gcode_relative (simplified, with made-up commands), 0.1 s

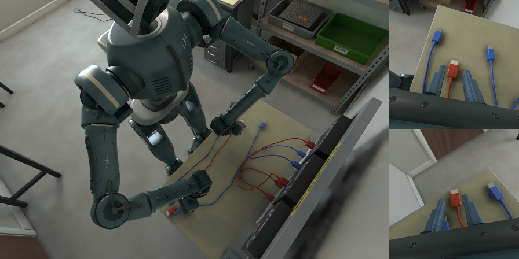R 333 -303 43, -22 -61 -77, -94 34 -1, 33. L 292 167 43, 0 66 -75, 100 1 2, 33. Base. Camera 541 -296 945, -37 30 -88, 74 67 -8

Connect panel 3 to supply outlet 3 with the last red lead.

T1 G91 G1 X-1.0 Y-1.7 Z-7.8
T2 G91 G1 X-0.2 Y2.8 Z-8.0 A0.0 B0.0 C0.4 S32.7
